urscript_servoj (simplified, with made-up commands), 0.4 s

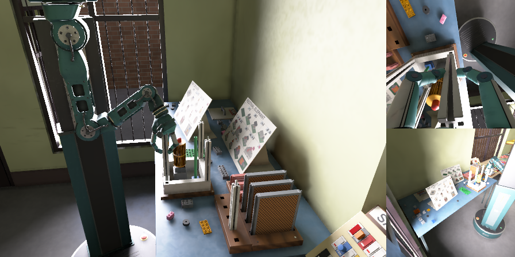R joints -77 -6 129 -28 -94 -139, 192 263 1000, -2 1 -100, -89 -45 2, 20, tips 0 -20 150, 17 10 151, -13 8 150. Torso joints 828. Base. Camera 1077 -81 1565, -79 42 -44, 47 88 -1
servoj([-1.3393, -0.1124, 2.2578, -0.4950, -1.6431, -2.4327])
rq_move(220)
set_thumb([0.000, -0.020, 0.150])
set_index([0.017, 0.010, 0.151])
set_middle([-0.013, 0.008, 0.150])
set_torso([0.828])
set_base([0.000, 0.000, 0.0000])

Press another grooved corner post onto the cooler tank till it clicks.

servoj([-1.3296, -0.1207, 2.2569, -0.4657, -1.6123, -2.4715])
rq_move(246)
set_thumb([0.001, 0.002, 0.138])
set_index([-0.009, -0.011, 0.130])
set_middle([0.006, -0.004, 0.137])
set_base([0.000, 0.000, -0.0003])
